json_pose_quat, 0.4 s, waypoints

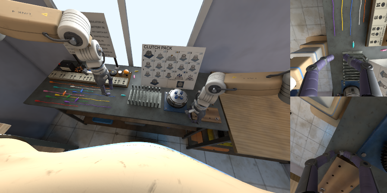R 342 -257 819, -12 -6 -99, 89 44 -14, 21, tips 0 -19 146, 0 19 146. L 373 249 992, 0 0 -100, 100 0 0, 23, tips 0 20 146, 0 -20 147. Base. Head 8 57. Camera 87 10 1427, 53 8 -84, 14 -99 0
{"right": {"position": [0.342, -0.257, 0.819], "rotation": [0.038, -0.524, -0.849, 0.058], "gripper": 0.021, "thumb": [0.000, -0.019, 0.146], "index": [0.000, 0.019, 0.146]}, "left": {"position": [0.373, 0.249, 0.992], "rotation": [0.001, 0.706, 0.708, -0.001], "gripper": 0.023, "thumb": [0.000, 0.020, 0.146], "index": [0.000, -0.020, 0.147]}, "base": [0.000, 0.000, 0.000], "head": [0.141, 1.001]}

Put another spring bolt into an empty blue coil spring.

{"right": {"position": [0.343, -0.257, 0.847], "rotation": [0.036, -0.511, -0.857, 0.058], "gripper": 0.007, "thumb": [0.000, -0.013, 0.144], "index": [0.000, 0.013, 0.145]}}
